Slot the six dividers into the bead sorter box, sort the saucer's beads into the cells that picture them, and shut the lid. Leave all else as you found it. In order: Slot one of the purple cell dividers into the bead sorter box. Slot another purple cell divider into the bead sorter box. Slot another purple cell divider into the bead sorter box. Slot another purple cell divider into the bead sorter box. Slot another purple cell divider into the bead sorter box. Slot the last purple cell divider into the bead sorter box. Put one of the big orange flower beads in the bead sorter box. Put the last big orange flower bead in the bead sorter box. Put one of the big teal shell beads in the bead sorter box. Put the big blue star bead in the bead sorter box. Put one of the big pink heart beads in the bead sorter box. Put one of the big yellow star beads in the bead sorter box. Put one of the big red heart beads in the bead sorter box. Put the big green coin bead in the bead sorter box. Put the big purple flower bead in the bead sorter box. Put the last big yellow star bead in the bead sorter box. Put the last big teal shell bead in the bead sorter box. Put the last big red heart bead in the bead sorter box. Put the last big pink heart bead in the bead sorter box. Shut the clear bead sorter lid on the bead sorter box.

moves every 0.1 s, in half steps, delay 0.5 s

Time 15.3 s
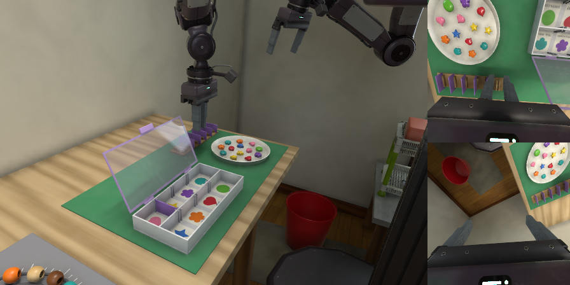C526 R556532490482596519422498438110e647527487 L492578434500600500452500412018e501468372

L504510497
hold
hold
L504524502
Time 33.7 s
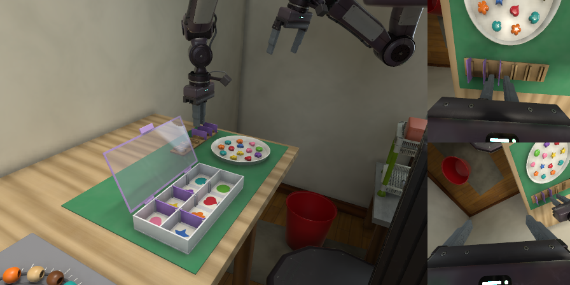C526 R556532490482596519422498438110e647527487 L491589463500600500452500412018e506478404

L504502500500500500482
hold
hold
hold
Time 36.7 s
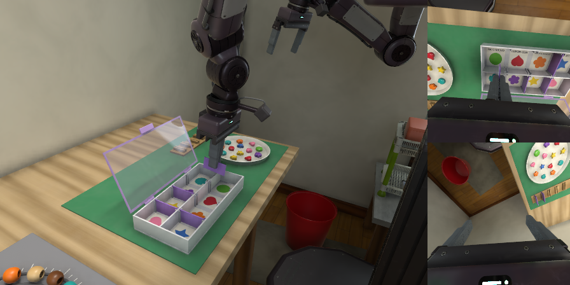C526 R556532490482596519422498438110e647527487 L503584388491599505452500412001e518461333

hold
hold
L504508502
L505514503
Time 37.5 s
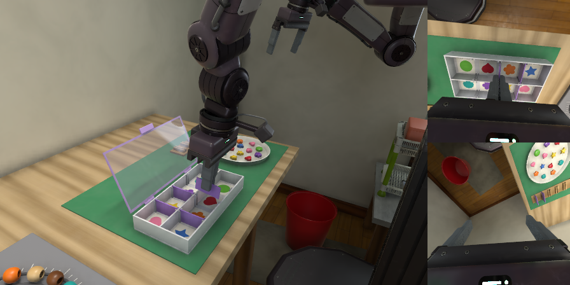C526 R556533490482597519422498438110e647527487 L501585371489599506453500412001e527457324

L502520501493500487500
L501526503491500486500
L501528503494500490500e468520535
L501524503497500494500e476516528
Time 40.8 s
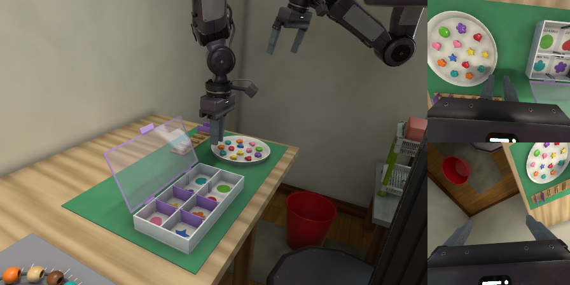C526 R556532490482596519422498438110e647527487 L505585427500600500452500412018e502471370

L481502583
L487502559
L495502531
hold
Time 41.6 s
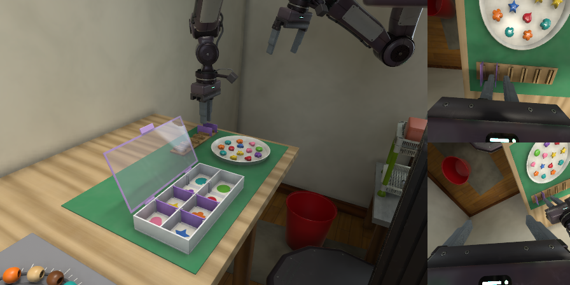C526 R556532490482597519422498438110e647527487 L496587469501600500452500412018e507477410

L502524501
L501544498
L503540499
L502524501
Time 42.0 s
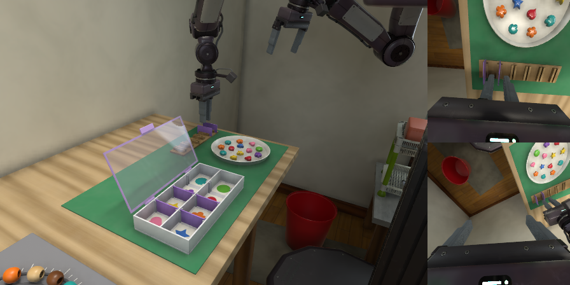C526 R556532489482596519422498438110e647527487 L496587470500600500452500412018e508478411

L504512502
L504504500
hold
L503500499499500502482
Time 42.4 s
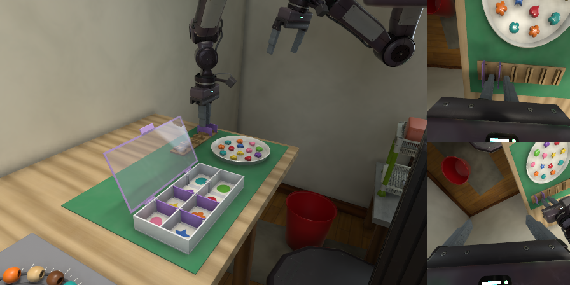C526 R556532490482596519422498438110e647527487 L495592470500600500452500412018e510480412

hold
hold
hold
hold
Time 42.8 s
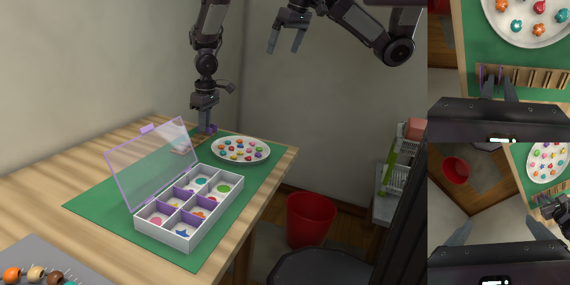C526 R556532490482596519422498438110e647527487 L495595470500600500452500412018e511482413

hold
hold
hold
hold
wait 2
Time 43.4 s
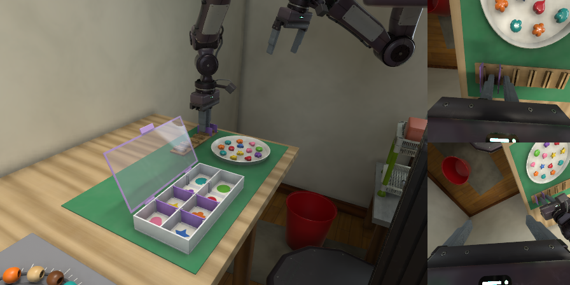C526 R556532490482596519422498438110e647527487 L495595470500600500452499412018e511482413

hold
L503500499
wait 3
L503474499
L505450491e473468465
L512448461502500501500e461462432
L520462427502500501500e459470402
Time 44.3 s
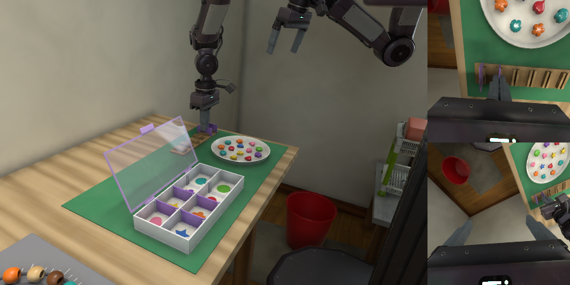C526 R556532490482596519422498438110e647527487 L495595470500600500452499412001e511482413

L522476407503498504500e466478388
L525490400503500504500e479484390
L527496401501500503500
L527496401501500503500
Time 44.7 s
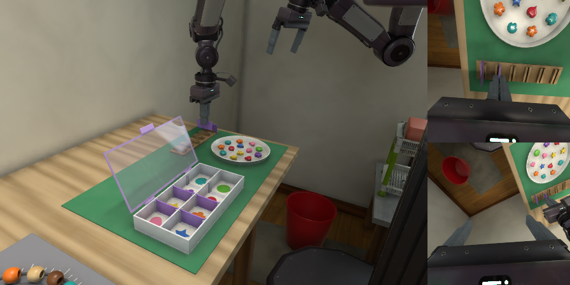C526 R556532490482597519422498438110e647527487 L495589469499600500452499412001e508479411

L525496400503500504500
L523496401503500504500
L515496399501500503500
L504498398500500504500e528472395
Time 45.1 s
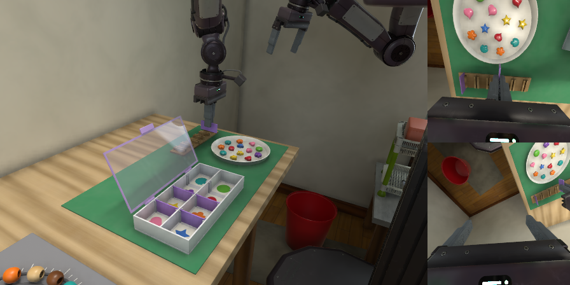C526 R556532489482596519422498438110e647527487 L499583450497600502452500412001e501473389

L491498401502500505500e536468397
L479498403
L468500406501498503500
L461506414503498504500
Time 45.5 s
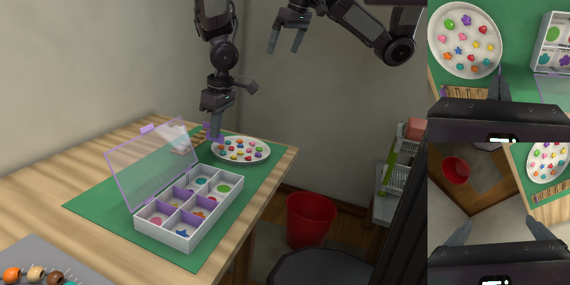C526 R556532490482596519422498438110e647527487 L504582426494600504452501412001e502470367

L469516439
L482524466
L493518487
hold
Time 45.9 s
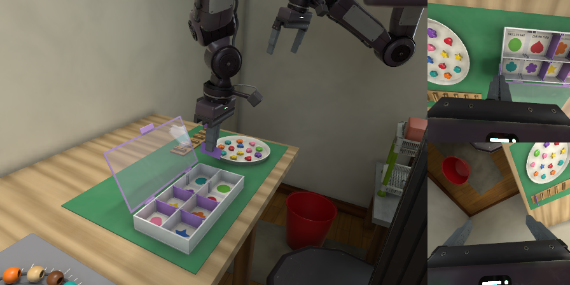C526 R556532490482596519422498438110e647527487 L500581403491599505452500412001e509464346

L504500502499500502500
hold
hold
L504510500
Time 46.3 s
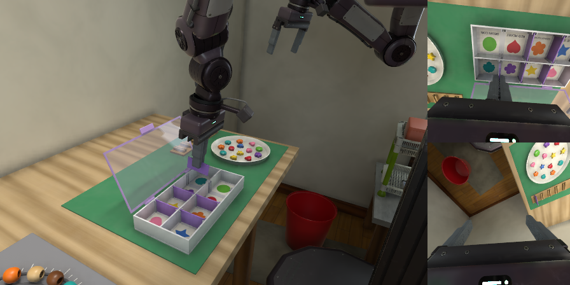C526 R556532489482596519422498438110e647527487 L494584392489599506453501412001e515462337

L506516501
L508516502
L507514499
L505512498497500496500
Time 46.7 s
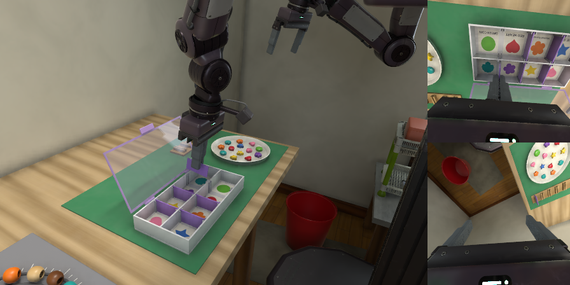C526 R556532490482596519422498438110e647527487 L494585391489599506452500412001e515462337

L504514500496500491500
L503522504495500488500
L500526504493500487500e477514540
L501526503494500490500
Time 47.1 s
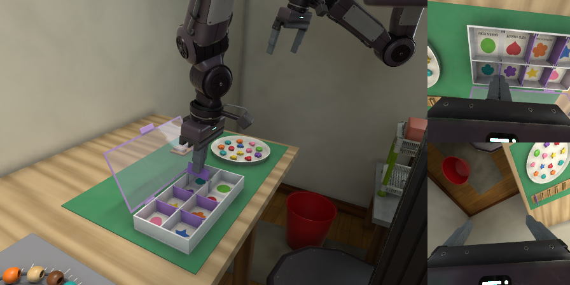C526 R556532490482596519422498438110e647527487 L495588391489599506453500412001e515463338

L501522503497500494500
L502514501
hold
hold
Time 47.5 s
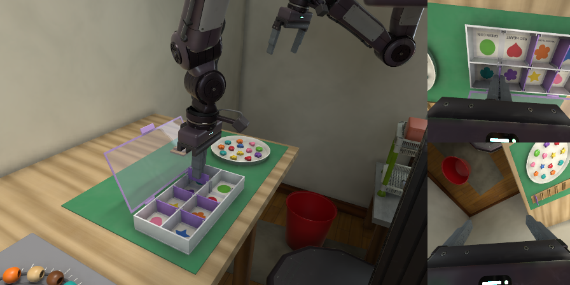C526 R556532490482596519422498438110e647527487 L494592391496600503452500412001e512465342

hold
L504504500500500500517
hold
hold
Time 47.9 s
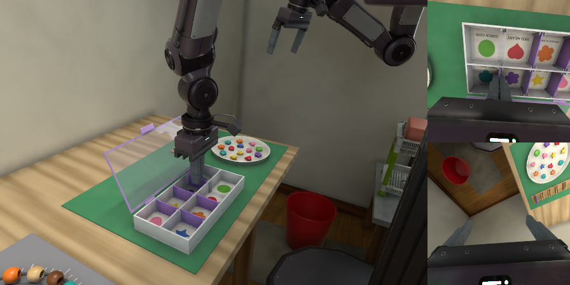C526 R556532490482596519422498438110e647527487 L494595391500600500452500412001e509467347

hold
L504500502
hold
L504494502
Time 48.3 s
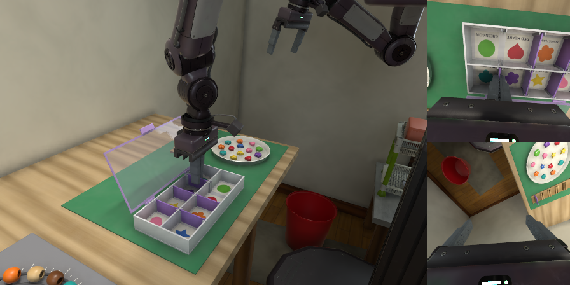C526 R556532490482596519422498438110e647527487 L494595391500600500452501412001e509467347

L504472502
L505450507
L518448539
L534460572
L540480596e472510553
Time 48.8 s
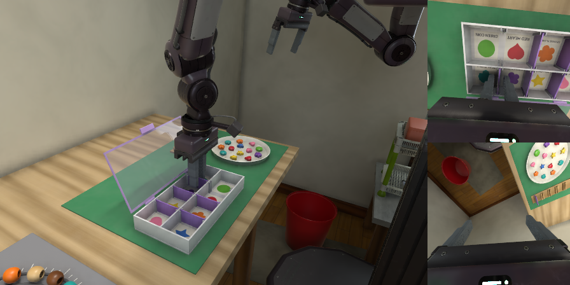C526 R556532490482596519422498438110e647527487 L494596391500600501452501412018e509467347

L541496603e468514569
L535500606
L528502605
L518504607
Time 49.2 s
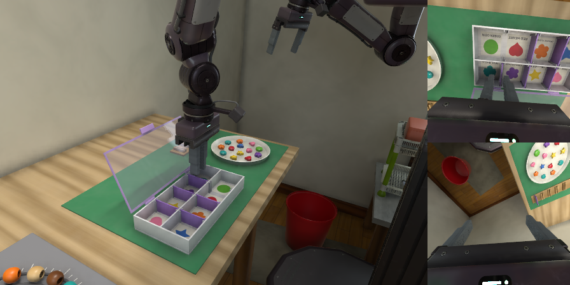C526 R556532489482596519422498438110e647527487 L496587395500600501452501412018e510464344

L509504608
L500504608e495516588
L493504607e501512589
L488504609
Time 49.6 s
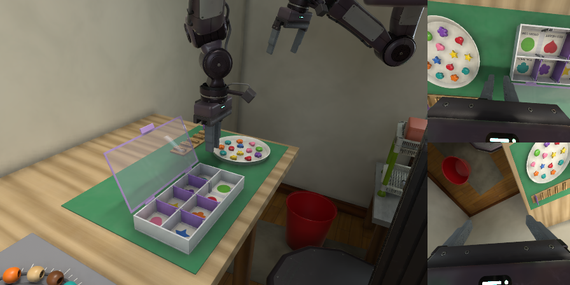C526 R556532490482597519422498438110e647527487 L503584416500600500452500412018e503468360

L487506606
L487506606
L489504603
L491502586
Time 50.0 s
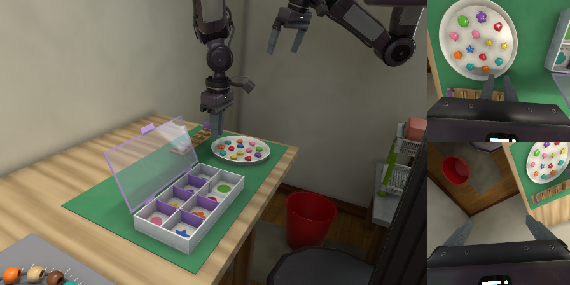C526 R556532490482596519422498438110e647527487 L505585437500600500452501412018e501473382

L493502560
L497502532
hold
hold
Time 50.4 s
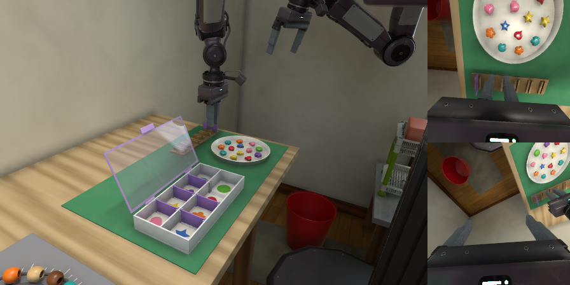C526 R556532490482596519422498438110e647527487 L502586464501600500452500412018e505477404

hold
L503524499499502502500
L503544499
L504540500
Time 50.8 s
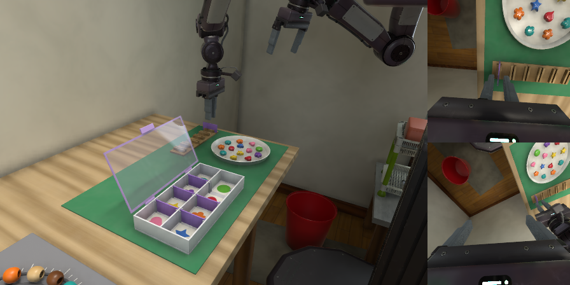C526 R556532490482597519422498438110e647527487 L500587478501600500452500412018e512479417

L502524501
L503512499
hold
hold
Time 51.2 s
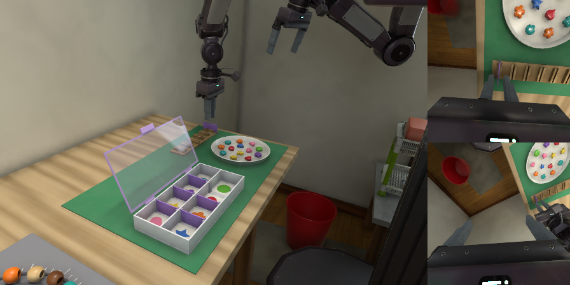C526 R556532489482596519422498438110e647527487 L499589478500600500452500412018e513480418

L502500501500500500482
hold
hold
hold
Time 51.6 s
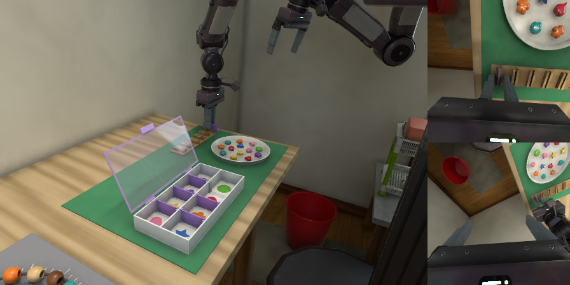C526 R556532490482597519422498438110e647527487 L500595478500600500452500413018e515483420

hold
hold
hold
hold
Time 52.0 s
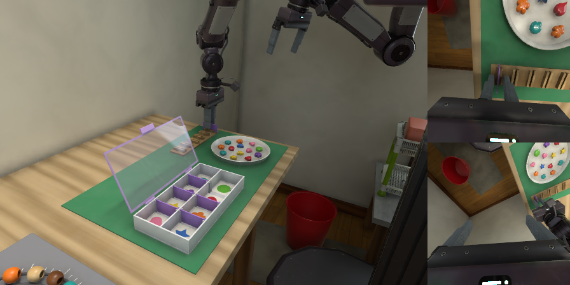C526 R556532490482596519422498438110e647527487 L499595478500600500451500413018e515484420

L503476499e481480485
L504452493
L505450460
L510464426501500503500
L511480406
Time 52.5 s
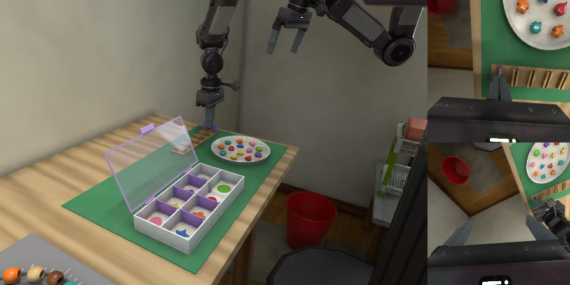C526 R556532490482596519422498438110e647527487 L500595478500600500451500413001e515483420

L514496401501498503500
L515502399501498503500e476484395
L514502401501500503500
L513502403501500503500
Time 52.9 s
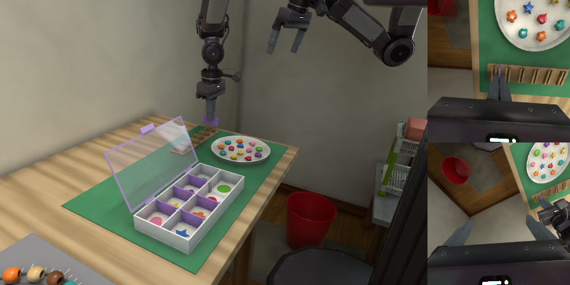C526 R556533490482597519422497438110e647527487 L500586472499600500451500413001e509478414

L512504400501500503500
L513504398501500503500
L513502398503500504500e516478393
L512502400e523474392
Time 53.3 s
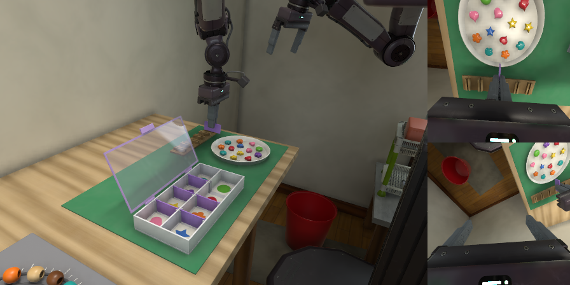C526 R556532489482596519422498438110e647527487 L502584450497600502452500412001e502474392

L512502400501500503500e531476399
L514502401500500504500
L512502400
L512502400501498503500
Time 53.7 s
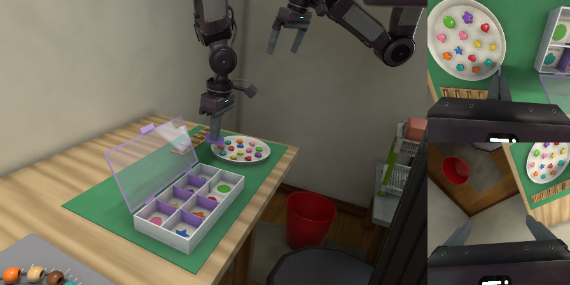C526 R556532490482597519422498438110e647527487 L504585428494600503452500412001e502471371

L512502405503498504500
L511502422503500504500
L508502446
L505502473
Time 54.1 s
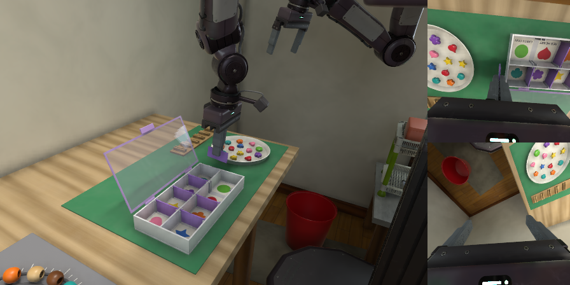C526 R556532490482596519422498438110e647527487 L506585408492600504452500412001e507466350

hold
hold
L504500502
hold
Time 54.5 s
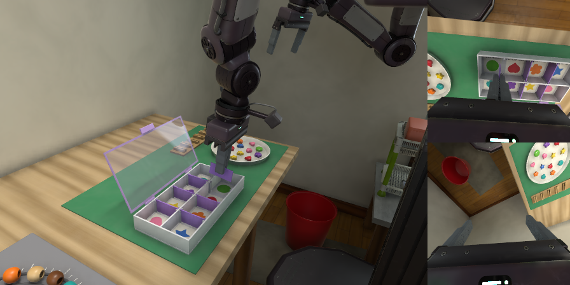C526 R556532489482596519422498438110e647527487 L507585387490599506453500412001e519461332

L504508500
L504516502
L505516503
L506512501
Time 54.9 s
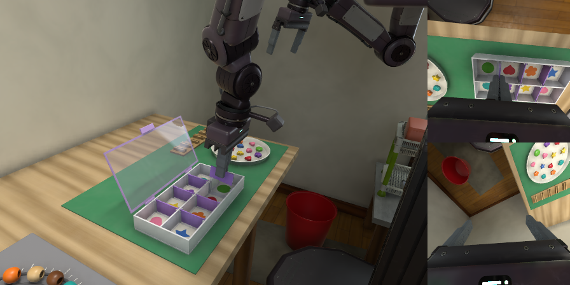C526 R556533490482597519422498438110e647527487 L508585384489599506452500412001e521460330

L504512500499500497500
L504514502497500494500
L501522503492500489500
L501528503491500486500
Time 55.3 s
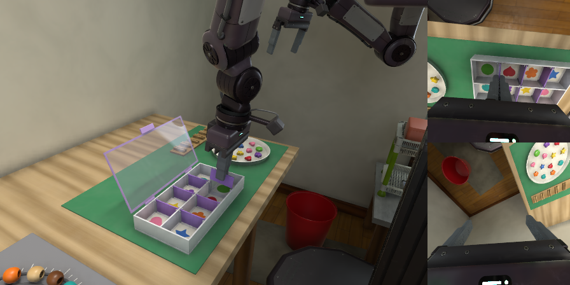C526 R556532490482596519422498438110e647527487 L508587384490599506453500412001e520461331

L501526503494500490500
L502522501497500494500
L504514502
hold
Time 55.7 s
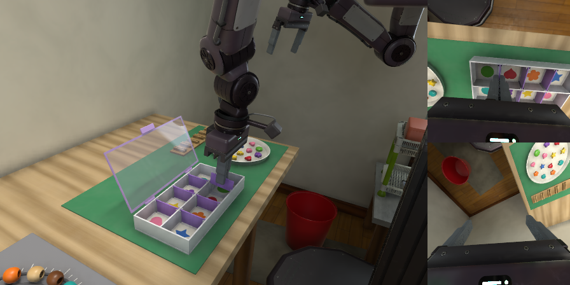C526 R556532490482596519422498438110e647527487 L508590384493600504452500412001e518462333

hold
hold
L504504502500500500528
hold
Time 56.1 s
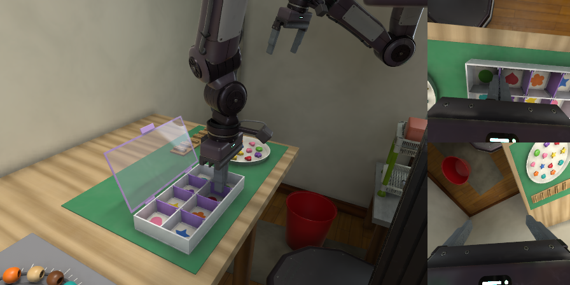C526 R556532490482596519422498438110e647527487 L508595384500600500452500412001e514466339

hold
hold
hold
hold
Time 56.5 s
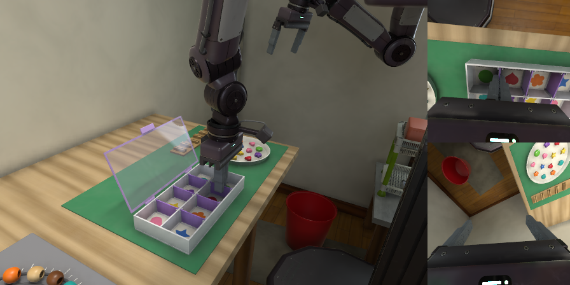C526 R556532490482596519422498438110e647527487 L508595384500600500452500412001e514466340

hold
hold
L503496499
L504476502
L502458513
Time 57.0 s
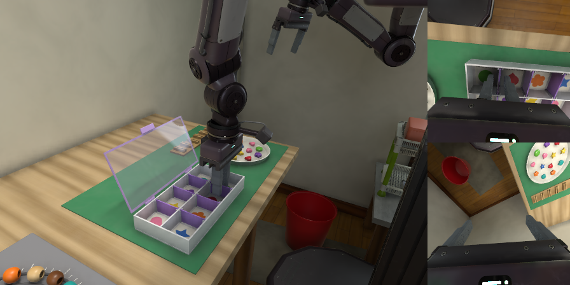C526 R556533490482596519422498438110e647527487 L508596384500600500452500412028e513466340

L504462545
L506478580
L504494599e460520567
L505506602e459520578
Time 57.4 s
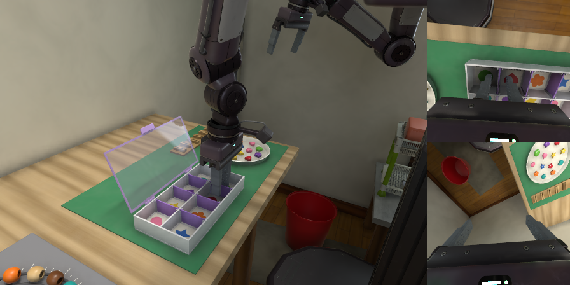C526 R556532490482596519422498438110e647527487 L508595384500600500452500412029e514466339

L506508600
L509508599
L509508599
L506508600
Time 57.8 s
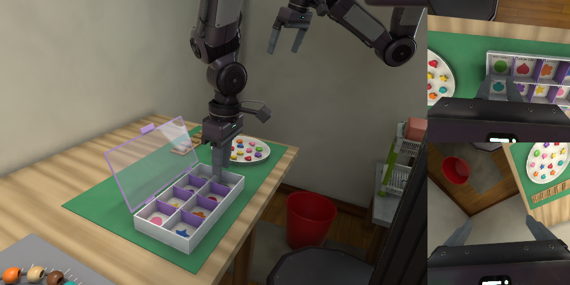C526 R557532489482596519422498438110e647527487 L508588396499600501452500412029e512465342

L504508599
L506508596e497518575
L506508578e501512559
L505504555e503508538
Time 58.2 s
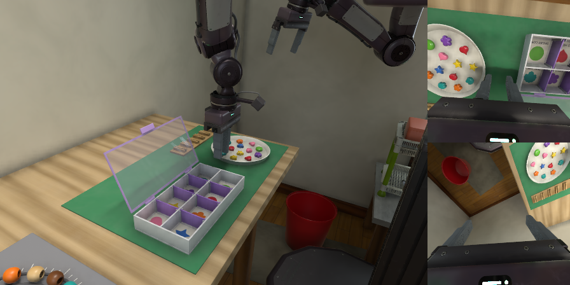C526 R556532490482596519422498438110e647527487 L509590418500600500452500412029e504471361

L504502527
L503502508
hold
hold
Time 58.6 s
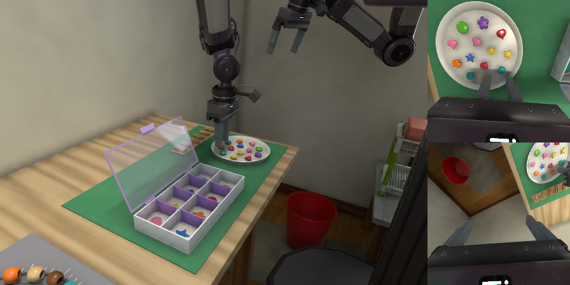C526 R556533490482596519422498438110e647527487 L509591440500600500452500412029e502477381

L502518501
L501536503
L501536503
L500524500
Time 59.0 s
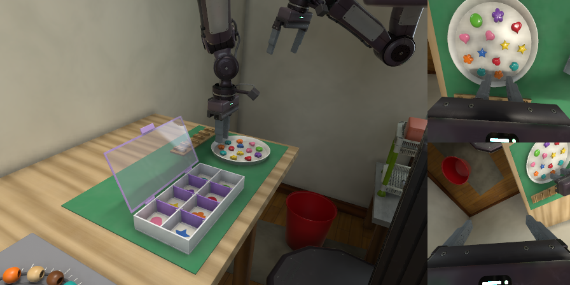C526 R556532490482596519422498438110e647527487 L509592445500600500452500412029e503478388

L503512499
hold
hold
L504500502500500500471
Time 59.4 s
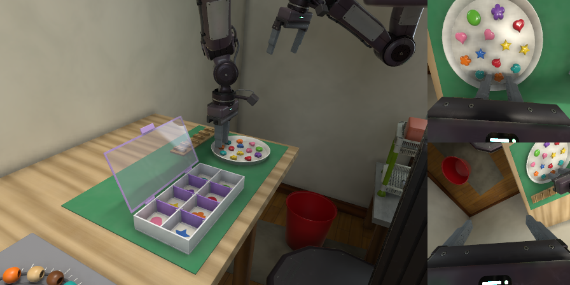C526 R556532490482596519422498438110e647527487 L509597445500600500452500412029e504480389

hold
hold
hold
hold
hold
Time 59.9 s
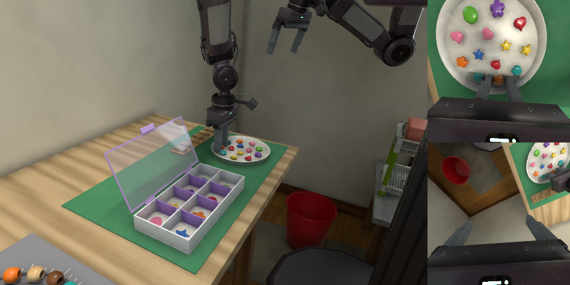C526 R556532490482596519422498438110e647527487 L509599445500600500452500412029e504482390

hold
hold
L502476492
L500452479
L492448451e484458431
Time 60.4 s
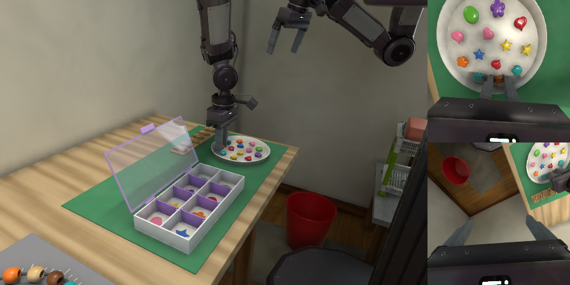C526 R556532490482596519422498438110e647527487 L509599445500600500452500412020e504482390

L488456419e490456407
L487462405e499458394
L487468400
L487474400
L485480400
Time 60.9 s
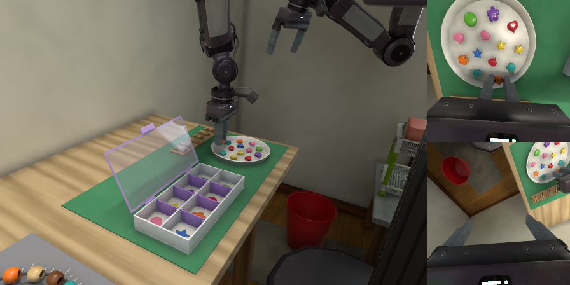C526 R556532490482597519422498438110e647527487 L508592442500600501452500412020e503479386

L483488399
L483494399
L484498397
L484500397
